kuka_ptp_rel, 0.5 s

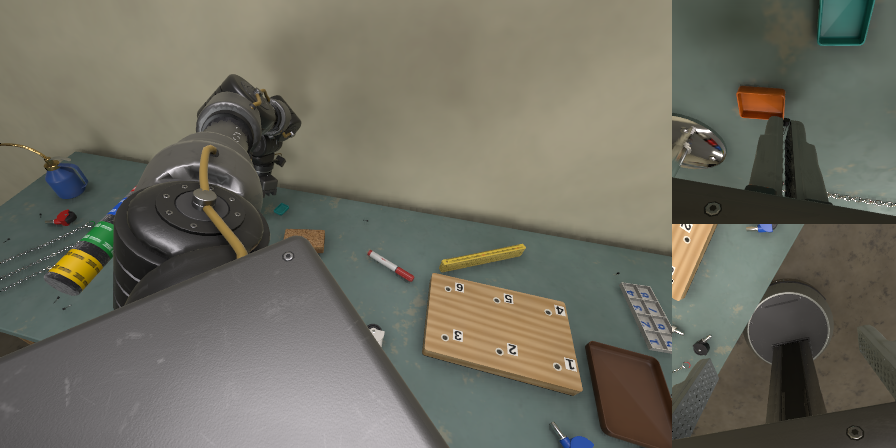R joints 153 4 -128 122 -30 39 -152, 381 -64 423, 0 0 -100, 0 -100 0, 110. L joints 65 70 -118 38 -70 28 74, 225 771 46, -33 -8 -94, 23 -97 0, 4. Torso joints 794. Base. Head 60 47. Camera 90 69 710, 34 59 -73, 87 -50 0

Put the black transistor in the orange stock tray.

R: PTP_REL {A1 0.13, A2 0.08, A3 0.03, A4 -0.03, A5 -0.02, A6 0.17, A7 -0.03}
L: PTP_REL {A1 -8.03, A2 -7.99, A3 -17.88, A4 -16.18, A5 12.46, A6 27.33, A7 13.59}
L: GRIP(6.1)
SET_torso({t1 -1.1})
